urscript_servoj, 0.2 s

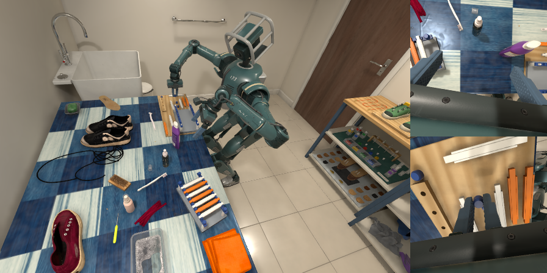R joints 104 58 -113 113 -88 76 -36, 418 -256 802, 1 1 -100, -100 0 -1, 16. L joints 94 83 -63 117 92 -90 24, 428 369 1015, 50 -8 -86, -18 -98 -1, 110. Torso joints 267. Base. Camera 622 1001 1594, -27 -67 -69, -96 28 10
servoj([1.8166, 1.0055, -1.9789, 1.9743, -1.5281, 1.3294, -0.6366]) # right
rq_move(218) # right
servoj([1.6371, 1.4522, -1.1003, 2.0484, 1.6022, -1.5639, 0.4258]) # left
rq_move(0) # left
set_torso([0.267])
set_base([0.000, 0.000, 0.0000])

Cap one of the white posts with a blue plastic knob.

servoj([1.8767, 0.8989, -1.9462, 1.9573, -1.4428, 1.3740, -0.5641]) # right
rq_move(255) # right
servoj([1.6355, 1.4539, -1.1013, 2.0498, 1.6017, -1.5613, 0.4254]) # left
set_base([0.000, 0.000, 0.0001])
